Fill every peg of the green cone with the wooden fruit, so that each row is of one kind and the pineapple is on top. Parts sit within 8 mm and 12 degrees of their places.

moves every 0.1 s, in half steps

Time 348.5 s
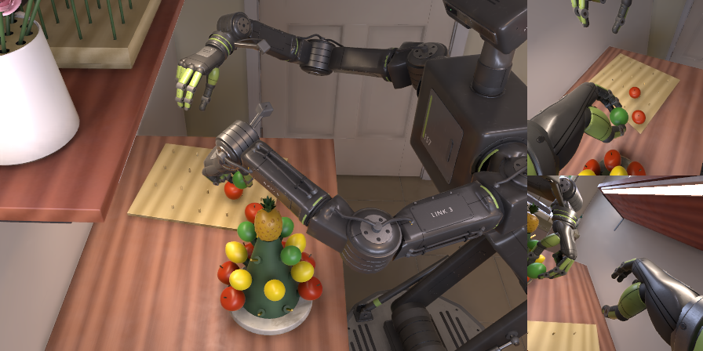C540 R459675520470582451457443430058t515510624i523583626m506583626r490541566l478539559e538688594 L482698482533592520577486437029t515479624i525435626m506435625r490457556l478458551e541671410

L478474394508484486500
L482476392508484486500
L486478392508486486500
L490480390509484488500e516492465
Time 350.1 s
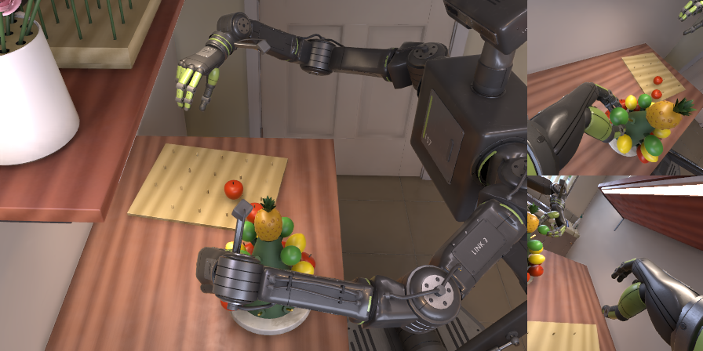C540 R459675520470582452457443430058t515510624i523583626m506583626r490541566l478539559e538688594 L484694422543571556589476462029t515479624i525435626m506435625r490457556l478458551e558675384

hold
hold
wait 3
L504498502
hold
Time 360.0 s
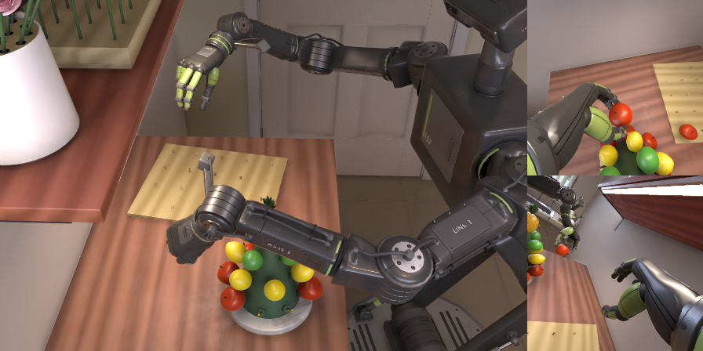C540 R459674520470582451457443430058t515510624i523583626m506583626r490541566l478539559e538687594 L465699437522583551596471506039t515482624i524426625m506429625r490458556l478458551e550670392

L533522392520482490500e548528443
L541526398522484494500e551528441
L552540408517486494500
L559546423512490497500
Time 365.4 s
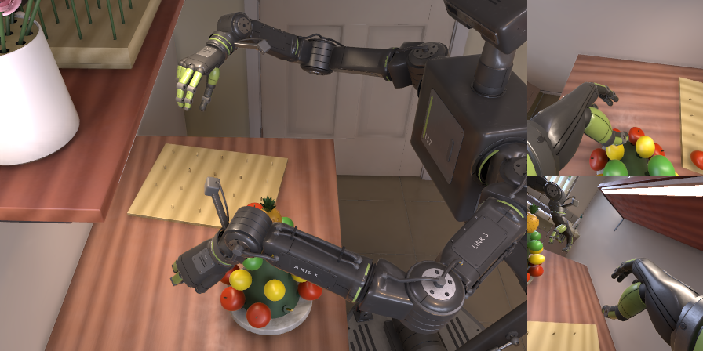C540 R459675520470582452457443430058t515510624i523583626m506583626r490541566l478539559e538687594 L466702431503583556589473536065t514493624i524413626m506414626r490460566l479460559e557671384

L501498607475486497500
L514506608473490493500
L522512606473492490500e451472578
L529520602475496489500e454474583
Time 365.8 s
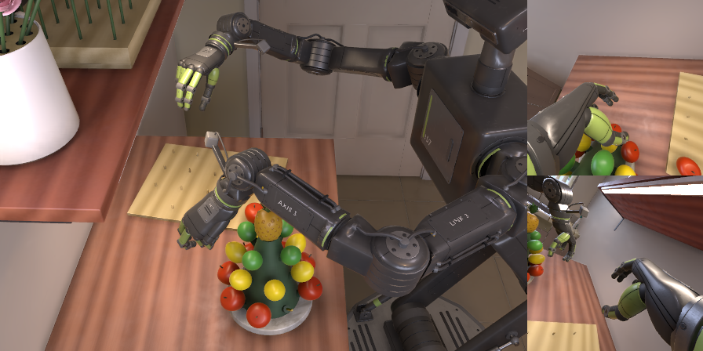C540 R459675520470582451457443430058t515510624i523583626m506583626r490541566l478539559e538687594 L467704454503592539584477549065t514493624i524413626m506414626r490460566l479460559e547666398

L534526599476498487500
L538530594475498485500
L541532592476500487500
L548536588478502487500
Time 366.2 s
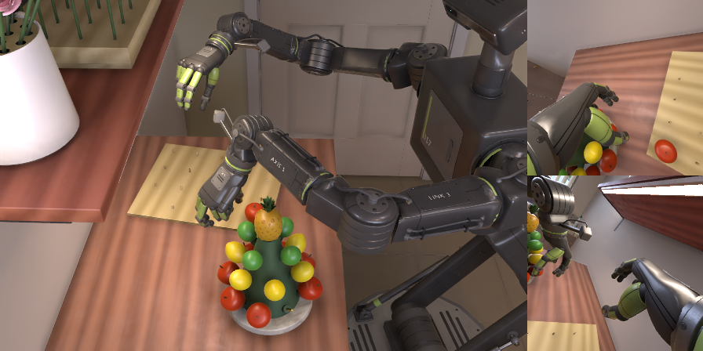C540 R459675520470582451457443430058t515510624i523583626m506583626r490541566l478539559e538688594 L475711475512597521581479554065t514493624i524413626m506414626r490460566l479460559e539663417

L550540582482502490500
L548540572489502493500e489510567
L545540559
L541538548
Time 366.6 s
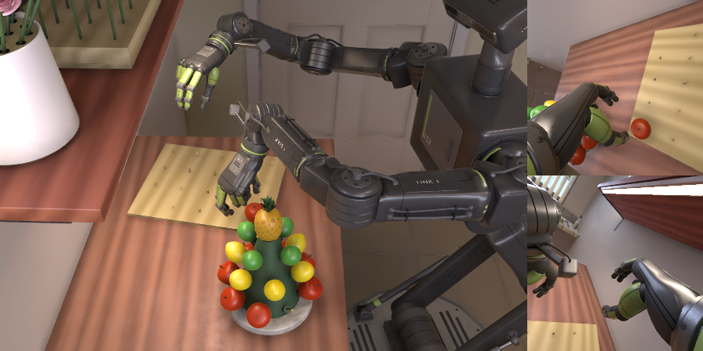C540 R459675521470582451457443430058t515510624i523583626m506583626r490541566l478539559e538687594 L485720490517598512581479555065t514493624i524413626m506414626r490460566l479460559e536665431

L533536536500500500500
L521530523
L513526511
L505514501
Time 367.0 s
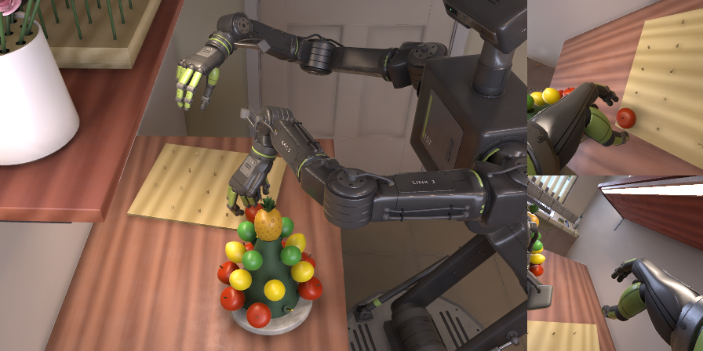C540 R459675520470582451457443430058t515510624i523583626m506583626r490541566l478539559e538688594 L489727496517598512581479555065t514493624i524413626m506414626r490460566l479460559e536670435

L503506498
hold
hold
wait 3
L502498496
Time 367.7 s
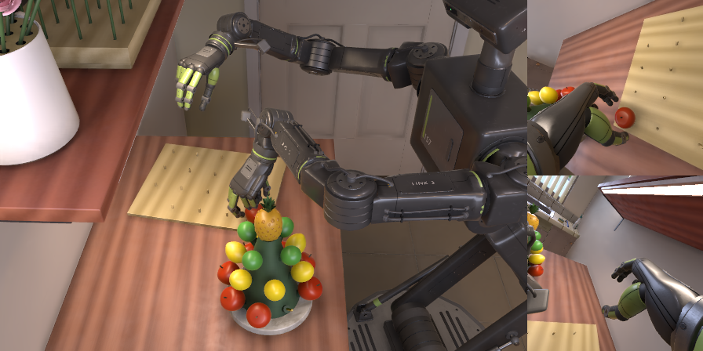C540 R459675520470582451457443430058t515510624i523583626m506583626r490541566l478539559e538688594 L489728496517598512581479555065t514493624i524413626m506414626r490460566l479460559e536670435

hold
L502498496
hold
hold
L504510500t501495500i499504500m500505500
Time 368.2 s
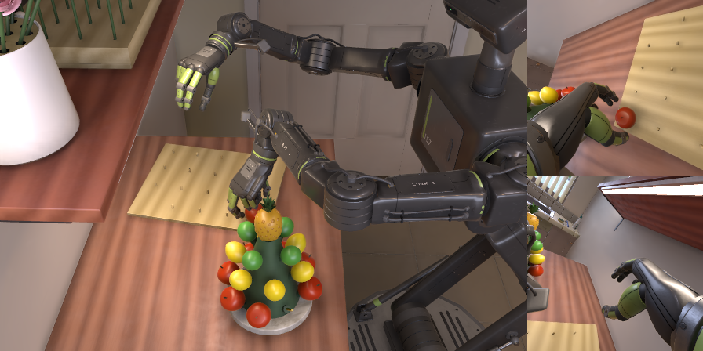C540 R459675520470582451457443430058t515510624i523583626m506583626r490541566l478539559e538688594 L489728496517598512581479555065t514493624i524413626m506414626r490460566l479460559e536670435

L507524500e500532504
L509532499t500495500m500505500e500536504
L506530499t500495500i500504500m500506500e503528501
L504522500i500504500m500506500
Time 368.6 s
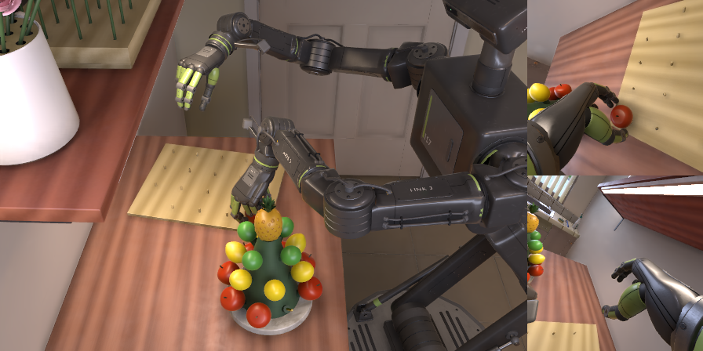C540 R459675520470582451457443430058t515510624i523583626m506583626r490541566l478539559e538687594 L490735496517598512581479555054t515488624i523418626m506420626r490460566l479460559e536676435

L503514498t500496500i500504500m500506500
L503508498t500496500i500505500m500506500
Lt500496500i500505500m500506500
Lt500496500i500506500m500506500
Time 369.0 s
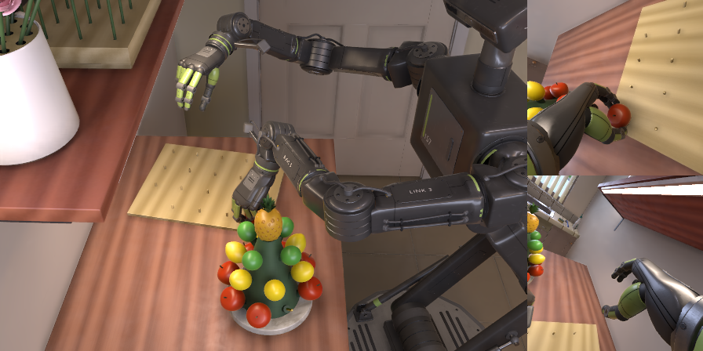C540 R459675520470582451457443430058t515510624i523583626m506583626r490541566l478539559e538687594 L490737496517598512581479555043t515484624i523424626m506427626r490460566l479460559e536678435

Lt500501500i500506499m500500499
Lt500499500i500502500m500502499
L502494499t501491499i500504499m500505498r500499498l500500499
L502478499t501482497i499506499m500508498r500500497l500500497
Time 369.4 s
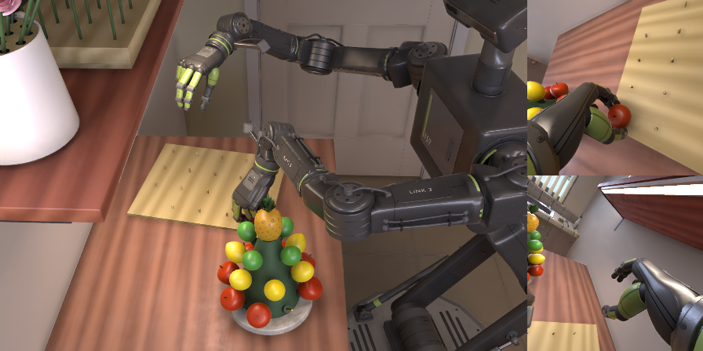C540 R459675520470582451457443430058t515510624i523583626m506583626r490541566l478539559e538687594 L490737496517598512581479555042t515484625i524426626m506429625r490460566l479460559e536678435

L501458497t501479496i499509498m500510497
L498440489r500500497e496462498
L495430480t501480496i499511498m500510497r500500497l501499498e497452488
L488420465l501499498e501452478
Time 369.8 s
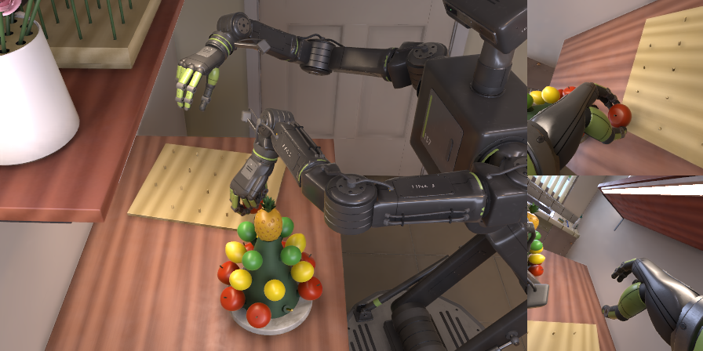C540 R459675520470582451457443430058t515510624i523583626m506583626r490541566l478539559e538687594 L489726494517598512581479555039t515482624i524427625m506430625r490460562l479460556e536670433

L482412450i499510498r500500497l501499498e503454470
L478414436503498498500l500500498e508462455
L478414429510496497500r500499497l500500498e512462446
L479422422515492493500
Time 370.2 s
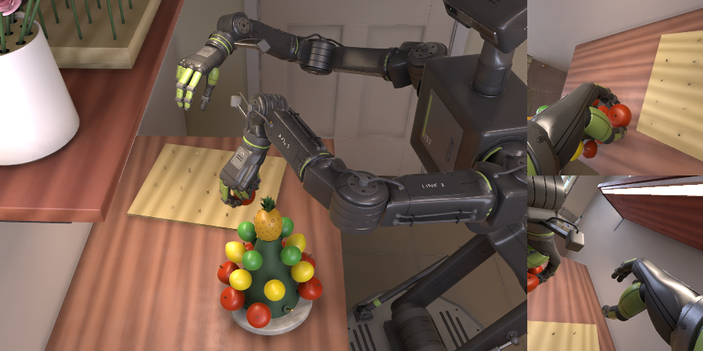C540 R459675520470582451457443430058t515510624i523583626m506583626r490541566l478539559e538687594 L485707482518597515580476556039t515482624i524427625m506430625r490460559l479459553e538661423

L481424418516488492500r500499498l500500498
L483430414521486492500
L485434413524486493500
L488440407524484493500r500499499l500499499
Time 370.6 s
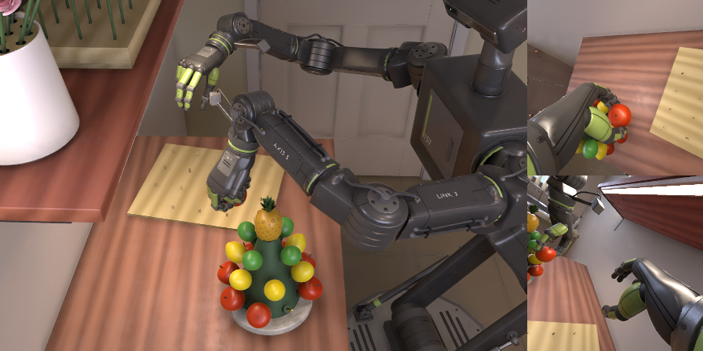C540 R459675520470582451457443430058t515510624i523583626m506583626r490541566l478539559e538687594 L481692465521592532572463558039t515482624i524427625m506430625r490459557l479459552e542657410

L493446404522484494500
L500452400523482496500e533494438
L507460395522482498500r499499499e536494436
L518472394522482501500
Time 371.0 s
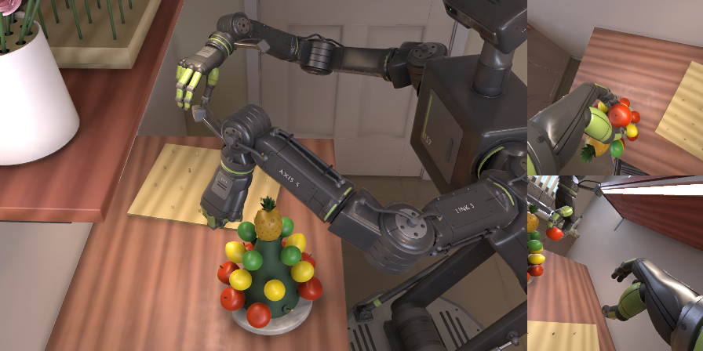C540 R459675520470582451457443430058t515510624i523583626m506583626r490541566l478539559e538688594 L480682444519585550563451560039t515482624i524427625m506430625r490458556l478458551e549656396

L527486393522480505500
L540504396522480510500
L550522405520482514500
L558538418518484517500
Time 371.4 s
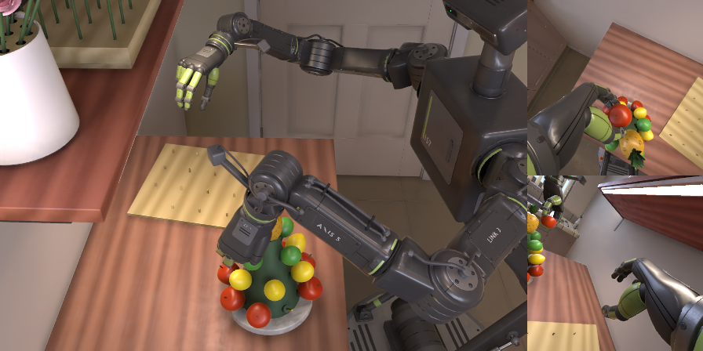C540 R459675520470582451457443430058t515510624i523583626m506583626r490541566l478539559e538688594 L487682423505576565559445560039t515482624i524427625m506430625r490458556l478458551e565663377

L563552430518486522500
L567566445515488526500
L570574458513488525500
L569580470511490522500
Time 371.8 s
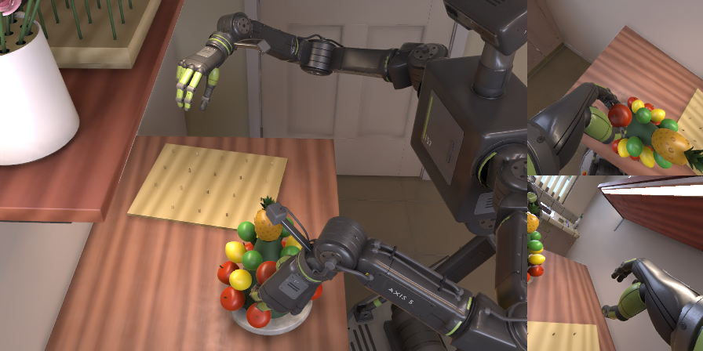C540 R459675520470582451457443430058t515510624i523583626m506583626r490541566l478539559e538688594 L500696410485567572562449560039t515482624i524427625m506430625r490458556l478458551e592674362

L564582482510494517500
L555578495506498510500
L546574503
L531564512501500502500
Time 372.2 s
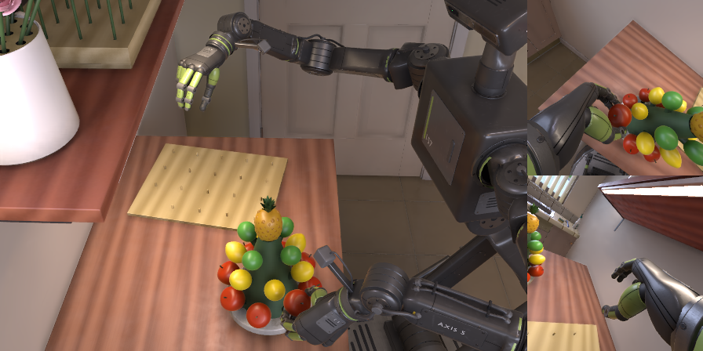C540 R459675520470582452457443430058t515510624i523583626m506583626r490541566l478539559e538688593 L512713408478562575565452559039t515482624i524427625m506430625r490458556l478458551e611675359

L519554516
L508540516
L499524517
L497512514
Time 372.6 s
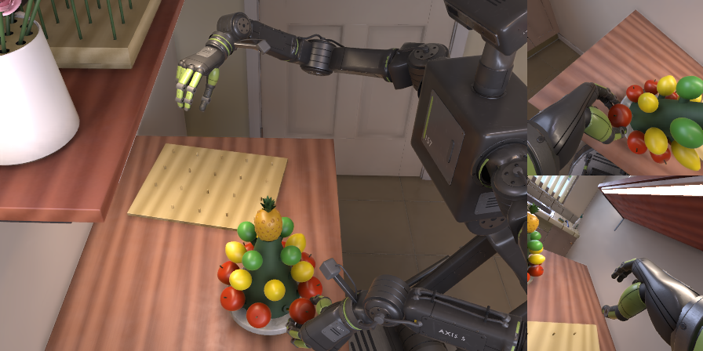C540 R459675520470582452457443430058t515510624i523583626m506583626r490541566l478539559e538688593 L514723411477562575565452559039t515482624i524427625m506430625r490458556l478458551e612677359

hold
L501500502
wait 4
L501496502
L500496504
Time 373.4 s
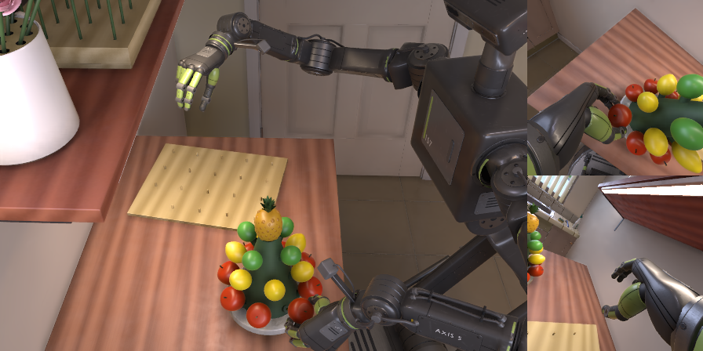C540 R459675520470582452457443430058t515510624i523583626m506583626r490541566l478539559e538688593 L513724412477562575565452559039t515482624i524427625m506430625r490458556l478458551e611677359

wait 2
L503498501
hold
L503500501
L501508502
